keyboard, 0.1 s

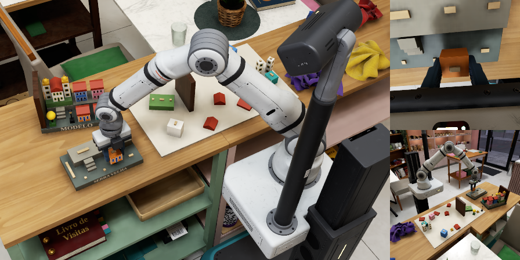R -195 1364 1039, 0 100 0, 86 0 51, 41. Base. Camera 1437, 4 76 64, 100 -5 0

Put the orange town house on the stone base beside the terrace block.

> f5 x10
